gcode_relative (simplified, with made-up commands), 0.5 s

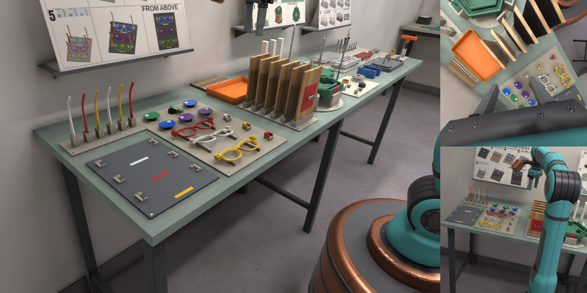R 597 -277 1025, -1 -1 -100, -41 91 -1, 64. Camera 669 658 1173, 0 -86 -51, -100 -4 6

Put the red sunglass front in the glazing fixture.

G91 G1 X74.4 Y97.4 Z-31.3 A0.4 B-0.3 C10.3 S63.7
